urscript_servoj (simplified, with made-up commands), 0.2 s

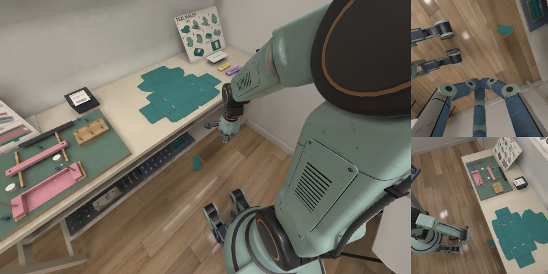R joints 11 1 128 4 39 30, 327 -61 837, 0 0 -100, 73 -69 0, 0, tips 0 -7 146, 7 5 147, -7 4 147. Torso joints 129. Base. Head -26 56. Camera 51 179 1367, 51 -25 -83, -44 -90 0
servoj([0.1836, 0.0191, 2.2350, 0.0613, 0.6855, 0.5294])
rq_move(255)
set_thumb([0.000, -0.007, 0.146])
set_index([0.007, 0.005, 0.147])
set_middle([-0.007, 0.004, 0.147])
set_torso([0.129])
set_base([0.000, 0.000, 0.0000])
set_head([-0.4534, 0.9738])

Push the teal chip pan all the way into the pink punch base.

servoj([0.1846, -0.0069, 2.2372, 0.0635, 0.6999, 0.5282])
set_thumb([0.000, -0.004, 0.144])
set_index([0.002, 0.003, 0.144])
set_middle([-0.002, 0.002, 0.144])
set_torso([0.106])
